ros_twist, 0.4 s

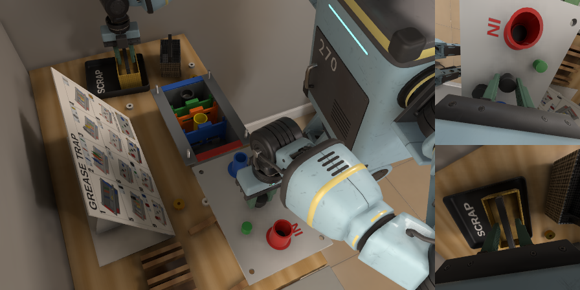R 581 -409 932, 0 0 -100, -100 -1 0, 32. L 350 224 1029, 0 1 -100, 99 17 0, 33. Base. Camera 559 524 1705, -19 -55 -81, -96 26 5

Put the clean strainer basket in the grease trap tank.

right_twist: {linear: {x: -0.084, y: -0.013, z: 0.107}, angular: {x: 0.01, y: 0.02, z: -0.09}}
right_gripper: {position: 0.032}
left_twist: {linear: {x: 0.000, y: 0.000, z: 0.000}, angular: {x: 0.00, y: 0.00, z: 0.00}}
left_gripper: {position: 0.024}
cmd_vel: {linear: {x: 0.000, y: 0.000}, angular: {z: 0.000}}
